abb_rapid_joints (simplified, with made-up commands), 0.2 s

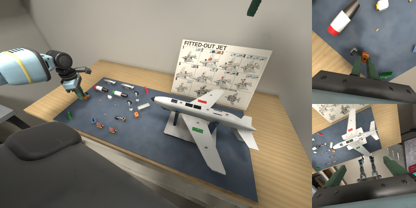R joints 157 9 -85 63 -59 115 -117, 475 -42 463, 0 0 -100, 0 -100 0, 110. L joints 128 86 -112 83 93 -78 -50, 420 628 49, 0 -1 -100, -73 -68 0, 17. Torso joints 388. Base. Head 29 46. Camera 192 39 491, 61 33 -72, 48 -88 0
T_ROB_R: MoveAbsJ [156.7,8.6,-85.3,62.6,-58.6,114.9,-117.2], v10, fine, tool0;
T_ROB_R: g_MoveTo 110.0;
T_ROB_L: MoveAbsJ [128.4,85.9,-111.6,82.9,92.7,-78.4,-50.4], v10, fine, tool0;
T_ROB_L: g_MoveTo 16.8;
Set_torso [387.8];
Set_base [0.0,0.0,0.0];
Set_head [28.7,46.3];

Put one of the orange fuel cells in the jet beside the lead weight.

T_ROB_L: MoveAbsJ [130.3,86.0,-108.6,88.3,91.5,-83.2,-45.9], v300, fine, tool0;
T_ROB_L: g_MoveTo 0.0;
Set_base [0.0,0.1,0.0];
Set_head [28.6,46.2];
